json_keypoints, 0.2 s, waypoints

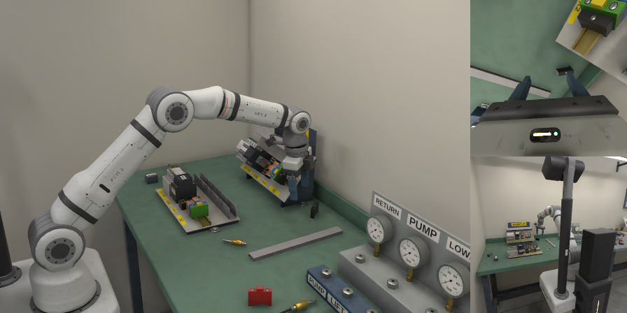R 748 23 989, 13 3 -99, 82 55 13, 74. Base. Camera 24 -1026 1595, 41 84 -37, 90 -44 -1
{"arm": {"points": [731.9, 19.4, 1108.4, 709.3, -3.2, 983.6, 786.4, 48.5, 995.4]}, "base": [0.0, 0.0, 0.000]}

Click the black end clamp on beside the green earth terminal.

{"arm": {"points": [778.0, 14.4, 1098.6, 745.0, -12.9, 977.1, 819.8, 43.3, 980.3]}, "base": [-0.1, 0.0, 0.000]}
